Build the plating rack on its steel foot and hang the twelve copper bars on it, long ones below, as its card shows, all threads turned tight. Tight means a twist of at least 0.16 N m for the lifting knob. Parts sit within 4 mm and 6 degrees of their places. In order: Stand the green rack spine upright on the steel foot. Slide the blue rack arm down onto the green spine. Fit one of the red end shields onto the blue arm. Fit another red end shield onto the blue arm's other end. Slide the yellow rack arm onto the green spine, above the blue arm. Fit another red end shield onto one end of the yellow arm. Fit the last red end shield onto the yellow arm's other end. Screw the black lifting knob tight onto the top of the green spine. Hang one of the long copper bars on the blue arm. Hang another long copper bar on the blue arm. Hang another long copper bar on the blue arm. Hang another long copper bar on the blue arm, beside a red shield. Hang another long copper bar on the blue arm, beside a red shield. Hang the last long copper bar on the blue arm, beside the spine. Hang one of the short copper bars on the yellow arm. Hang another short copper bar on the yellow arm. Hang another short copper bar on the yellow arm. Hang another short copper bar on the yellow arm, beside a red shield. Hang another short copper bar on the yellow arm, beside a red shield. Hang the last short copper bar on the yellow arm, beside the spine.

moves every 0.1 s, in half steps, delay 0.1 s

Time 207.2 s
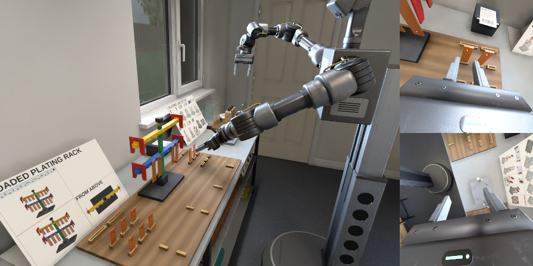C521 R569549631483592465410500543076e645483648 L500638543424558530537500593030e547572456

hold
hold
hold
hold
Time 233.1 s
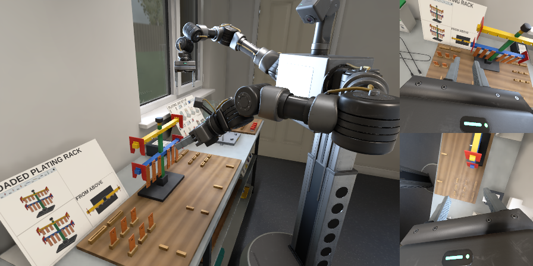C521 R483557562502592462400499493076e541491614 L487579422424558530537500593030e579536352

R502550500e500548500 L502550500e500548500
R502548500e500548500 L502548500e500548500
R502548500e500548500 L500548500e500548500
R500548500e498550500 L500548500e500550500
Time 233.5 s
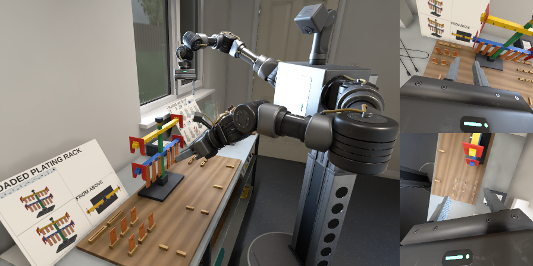C521 R484567562502592462400500493076e541501615 L487589422424557530537500593030e579545352

R498546500e500546500 L500544500e500546500
R500546500e500546500 L500546500e500546500
R502544500e500544500 L500544500e500546500
R502542500e500542500 L500542500e500544500
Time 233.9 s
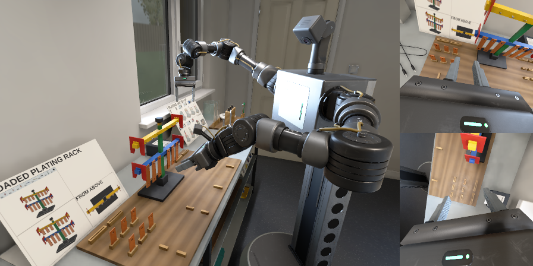C521 R483577562502592462400500493076e541510615 L487599422424557530537500593030e579555352

R500540500e500542500 L500540500e500540500
R500544500e500544500 L500544500e500542500
R500542500e500544498 L500542500e500544500
R500546500e500546500 L500546500e500546500
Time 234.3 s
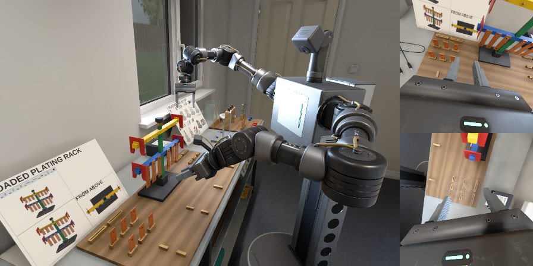C521 R484585562502592462400499493076e541518615 L487607422424557530537500593030e579563352

R500544500e500544500 L502544500e500546500
R500544500e500544500 L502544500e500544500
R500542500e500544500 L500542500e500542500
R500542500e500544500 L500542500e500542500
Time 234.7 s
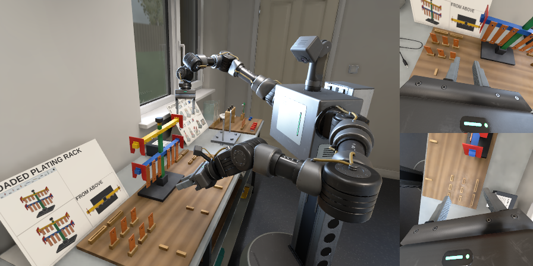C521 R483594562502592462400500493076e541527615 L487616422424557530537500593030e579572352

R500544500e500544500 L500544500e500544500
R500542500e502542500 L500542500e500544500
R502534500e502538498 L500536500e500540500
R502524500e502530496 L500524500e500530500
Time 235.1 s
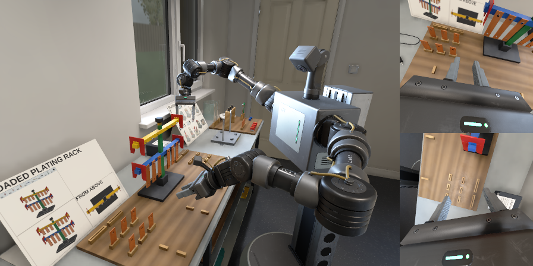C521 R483602562502592462400500493076e541536615 L487624422424557530537500593030e579580352

R500514500 L502514500
hold
hold
hold
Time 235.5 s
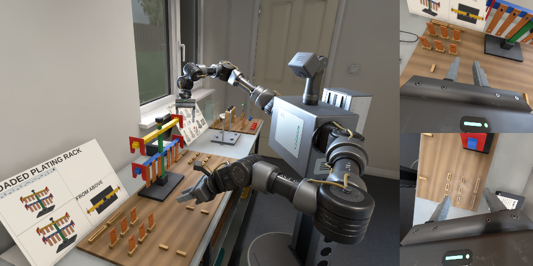C521 R483605562502592462400500493076e541540614 L487628422424557530537500593030e579584352

hold
L498502500500500500510
L488508492
L474518482
L454534466
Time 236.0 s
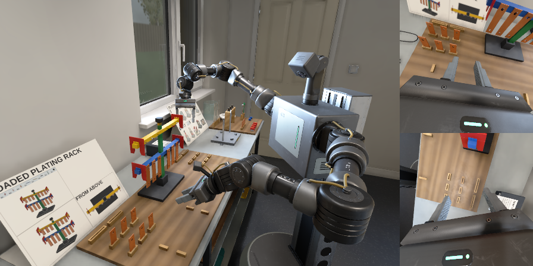C521 R483605562502592462400499493076e541540614 L486628421424557530537500593041e579585352

L438548454500502500500
L428556447
L428554447
L438548454
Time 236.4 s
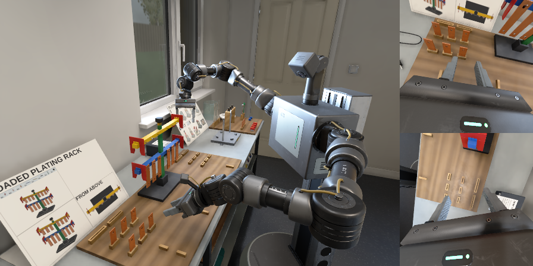C521 R483605562502592462400499493076e541540614 L475636414424558531538500593040e577590353

L450538462e478514516
L464528472
L474516480
hold
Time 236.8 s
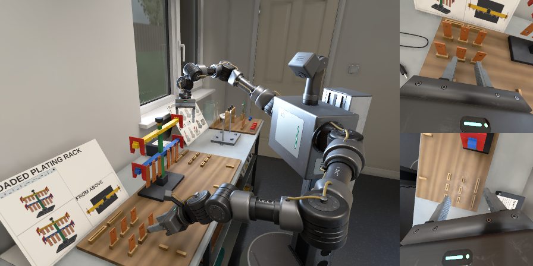C521 R483606562502592462400500493076e541540614 L464644406424558531538500593040e572594356

L496502498
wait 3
L500500498
hold
hold
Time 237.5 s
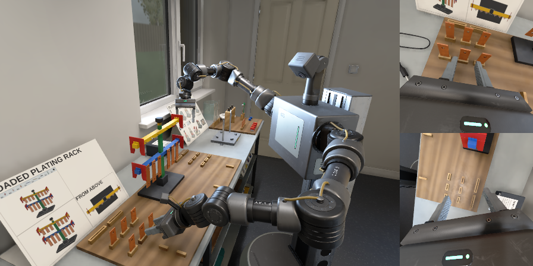C521 R483605562502592462400500493076e541540614 L463646405424557531538500593040e572594357

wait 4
L490512498
L480524498
L468534506
R500500500 L462534512
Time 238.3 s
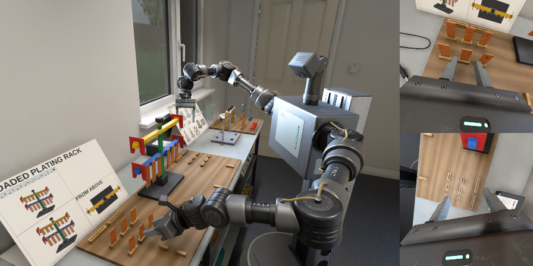C521 R484605562502592462400499493076e541540614 L461648404424557531538500593040e570595358

L466526514
L476516510
L488508506
L496504500500498500500
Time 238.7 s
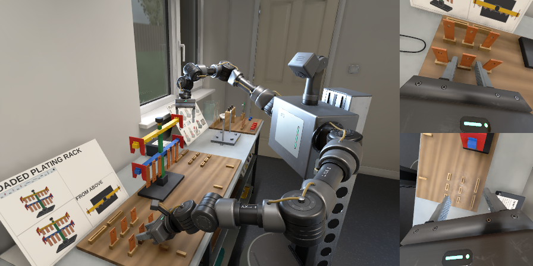C521 R483606562502592462400500493076e541540614 L455653406424557531538500593040e565599363

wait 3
L502500500500500500460
hold
L500500500
hold
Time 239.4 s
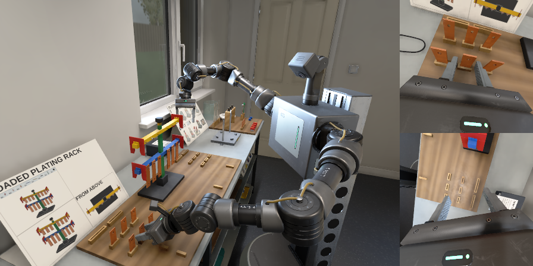C521 R483605562502592462400500493076e541540614 L454654406424558530537500593040e564599364

hold
hold
hold
hold
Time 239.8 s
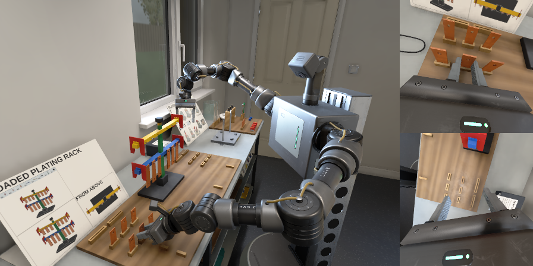C521 R483605562502592462400500493076e541540614 L454653407424558530537500593024e564599364

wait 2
L500482500
L502462502
L504432512
L508414526e494450496
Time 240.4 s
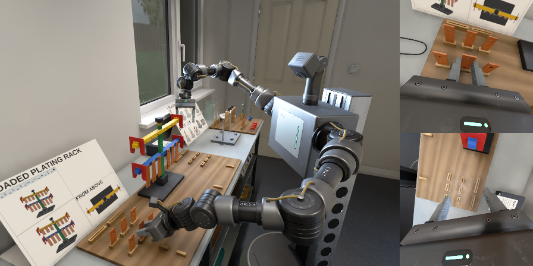C521 R483605562502592462400500493076e541540614 L454649407424558530537500593024e564598364

L512410550500500498500e492444500
L519418572498500496500
L523430590498500494500
L523430594498500494500
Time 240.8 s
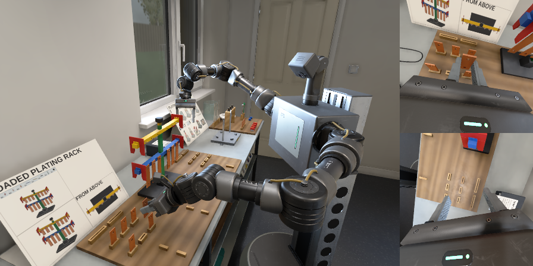C521 R484605562502592462400500493076e541540614 L457633417425559530537500593024e563588363

L523434594496500492500
L525434596496502492500e462442544
L525436596496500492500e460438552
L525440596496500490500e456440562
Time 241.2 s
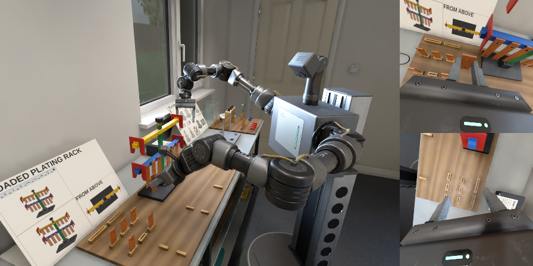C521 R483605562502592462400500493076e541540614 L461620436428563529537500593024e556579370

L523444598496500488500e457440572
L523446600496500488500e459440578
L523450602496500488500e461438588
L523450604494500488500e465438594
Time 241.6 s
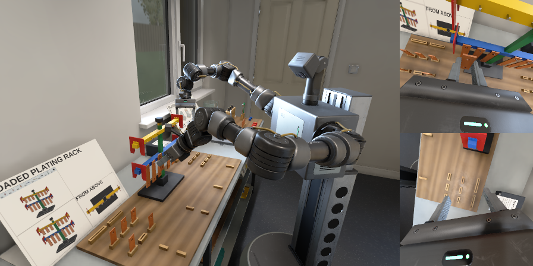C521 R483605562502592462400500493076e541540614 L466609455433569527537500593024e548567384

L523452606494500486500e469436604
L525454606494500486500
L523458602494500486500
L523464596494500486500e495436608
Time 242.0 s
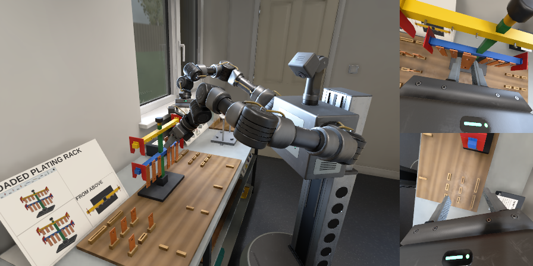C521 R483605562502592462400500493076e541540614 L470600475439575524537500593024e541555403

L519470582496500488500e503440596
L515476568496500490500e507456578
L510484548498500492500e504474560
L508490532498500494500e504480542
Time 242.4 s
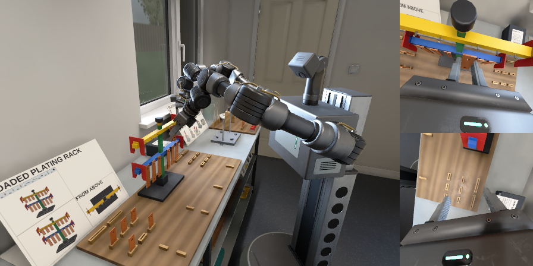C521 R484605562502592462400499493076e541540614 L474594491445581522537500593024e541545422

L504494514e504486520
hold
hold
hold
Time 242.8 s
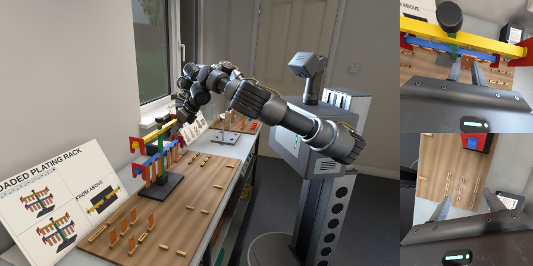C521 R483605562502592462400499493076e541540614 L474593494447582521537500593024e542542428

hold
hold
L490504506
L480508510500502500500
L476512510
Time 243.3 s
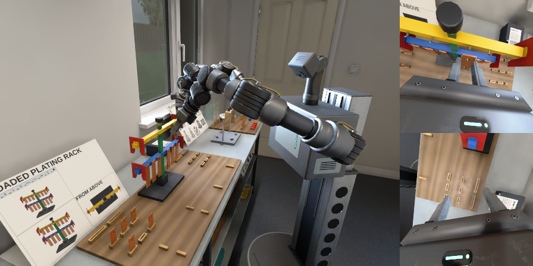C521 R484605562502592462400499493076e541540614 L474594494447582521537500593024e542542428

L478512508500500502500
L484510506502500506500
L488506504504500510500
L490504502506500518500
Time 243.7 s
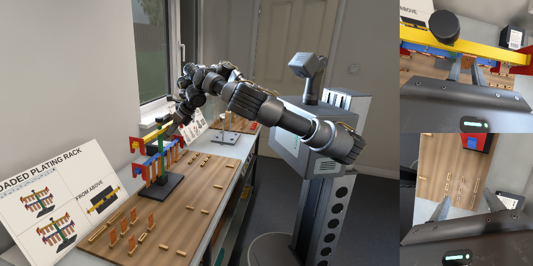C521 R483606562502592462400500493076e541540614 L469596496446581522538500593024e540544431

L488504502510500526500
L490504504512500528500
L492502504512500526500
L496502504508500520500
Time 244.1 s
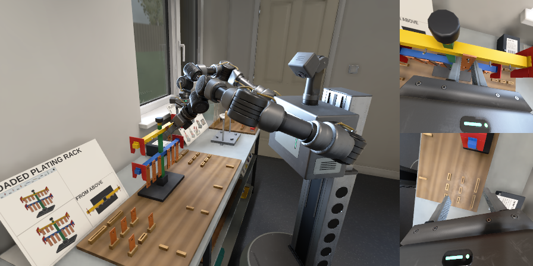C521 R483605562502592462400500493076e541540614 L467597497435571526537500593024e539548424

L496500502506500514500
hold
hold
hold
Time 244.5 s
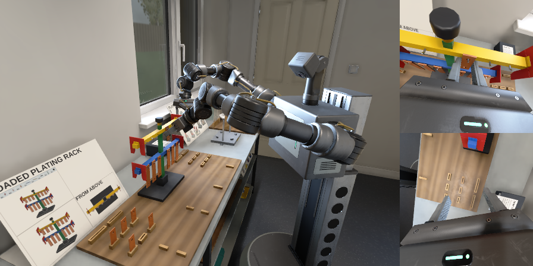C521 R483605562502592462400500493076e541540614 L466597497428563529537500593024e538551420

L500500500500500500510
L500500500500500500507
hold
hold
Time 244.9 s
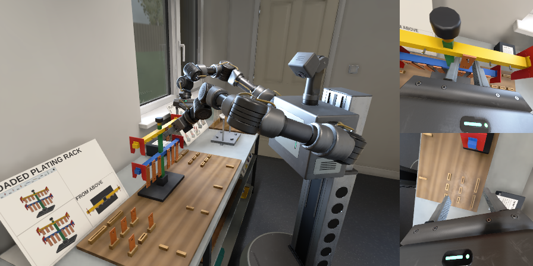C521 R483605562502592462400500493076e541540614 L466597497428563529537500593031e538551420

hold
hold
L514488492
L526480482
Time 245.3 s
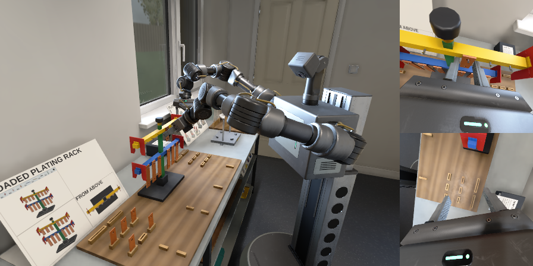C521 R483605562502592462400500493076e541540614 L466597497428563529537500593031e538551420

L524492450500500502500
L511518420e515512418
L495544396502500502500e515532402
L485556392
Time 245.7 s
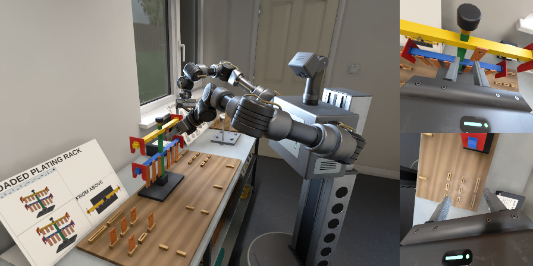C521 R484605562502592461400499493076e541540614 L470597487427562529537500593031e541551411

L481562390500500502500
L481560390500500502500
L485558390500500502500e533556408
L485558390502500502500e539554412
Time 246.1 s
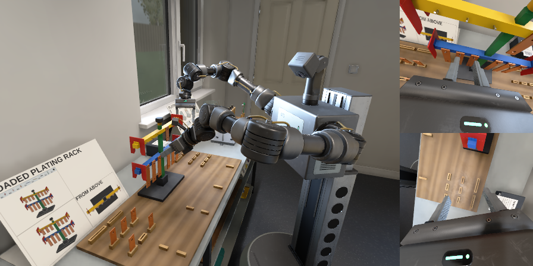C521 R483605562502592462400500493076e541540614 L466609465426561529537500593031e545561392

L485556390502500502500e543552418
L485556390502500502500e547548424
L487554390
L489556388500500502500
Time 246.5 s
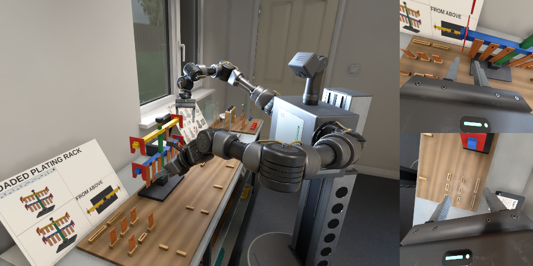C521 R483605562502592462400500493076e541540614 L464620444426560530537500593031e553571376

L489554386500500504500
L489554386e546542450
L489552386502500502500e548534456
L491552386e542528464
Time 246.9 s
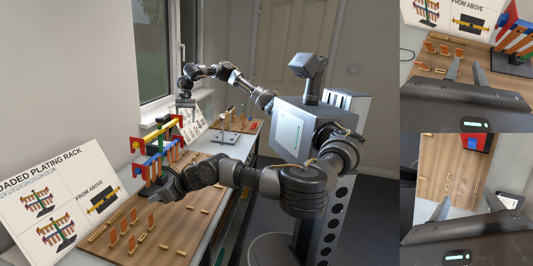C521 R483605562502592462400499493076e541540614 L461631421425559530537500593031e562580364

L493550388e536526470
L493548394500498502500
L493540408
L495534424
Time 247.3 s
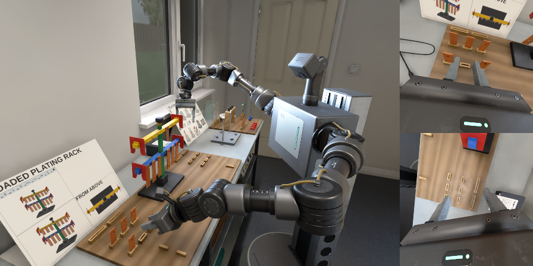C521 R483605562502592462400500493076e541540614 L460641400424558530537500593031e569585358

L498524446
L498516464
L498508482
hold
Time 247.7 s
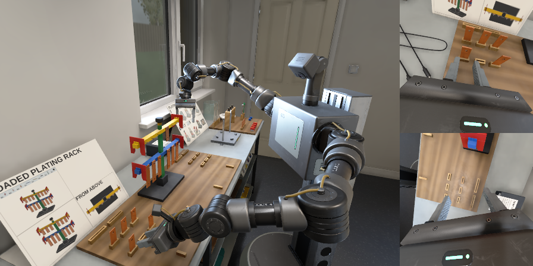C521 R483605562502592462400499493076e541540614 L459645390424558530537500593031e572589356

hold
hold
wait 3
L488510506500500500509
L474522510
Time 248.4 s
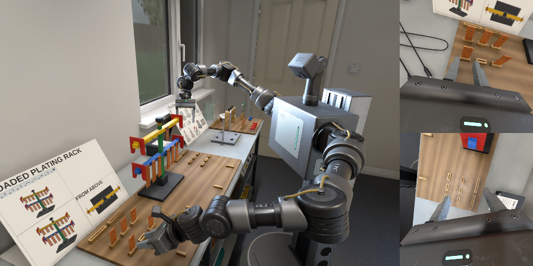C521 R483605562502592462400500493076e541540614 L459645390424558530537500593031e572589356

L460532516
L454532518500500502500
L462528516
L474520510
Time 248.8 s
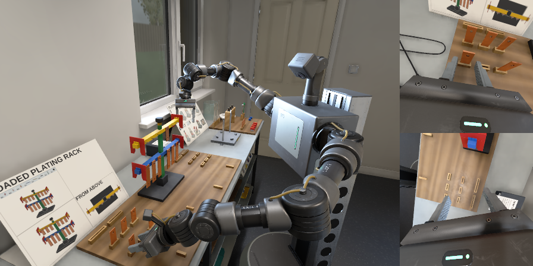C521 R483605562502592462400500493076e541540614 L452652393424557530537500593040e565593362

L488510504
L496504502
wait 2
L500498500500500500460
hold
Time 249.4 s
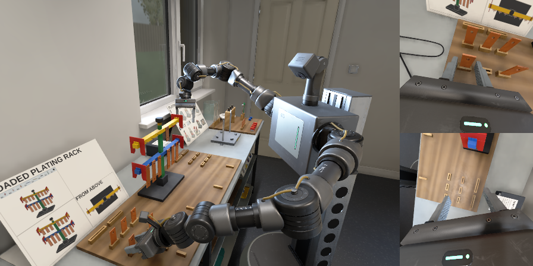C521 R483605562502592462400499493076e541540614 L449653394424557530537500593040e562595365

hold
hold
hold
hold
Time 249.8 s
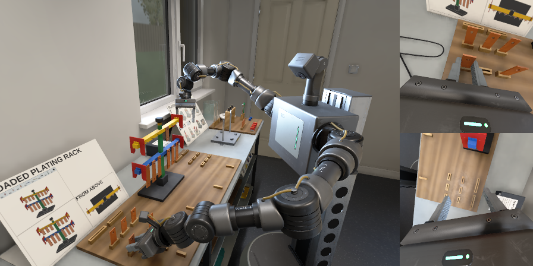C521 R483605562502592462400500493076e541540614 L449653394424557530537500593024e562595365

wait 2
L500482500e502484498
L500460502e500466496
L504428516500500498500e504452492
L510412538498500494500e498444494
L515412566498500492500e494442502
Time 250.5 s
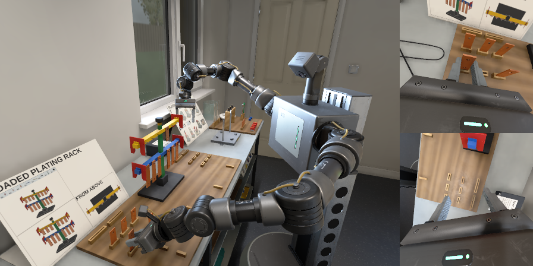C521 R483605562502592462400500493076e541540614 L449647395424557530537500593024e562590364

L519424590496500488500e484440516
L523432604494502486500e474442528
L523436606494500486500e468440538
L523434604494500486500e464440546
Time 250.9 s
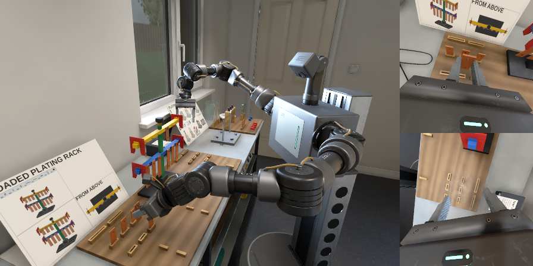C521 R484605562502592462400499493076e541540614 L453631410428563529537500593024e560578366

L521434602494500486500e464434554
L521432602494500486500
L521432602494500486500
L519430604494500486500
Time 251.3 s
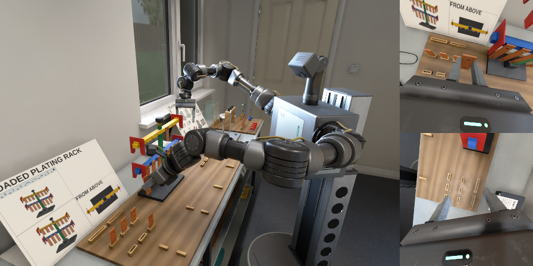C521 R483605562502592462400500493076e541540614 L457618430434570526537500593024e553566376

L519430602494500486500
L519430598496500488500e473432590
L517432592496500488500e481434590
L515440578496500490500
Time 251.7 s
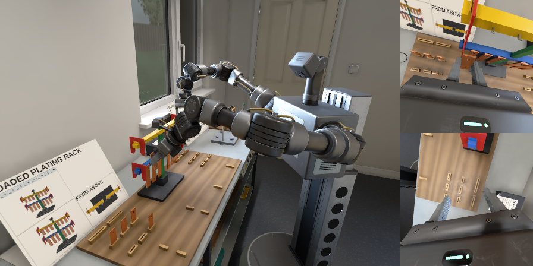C521 R483606562502592462400500493076e541540614 L460605450440577523537500593024e547554392

L510450564496500490500
L508464546
L504476532498500496500
hold
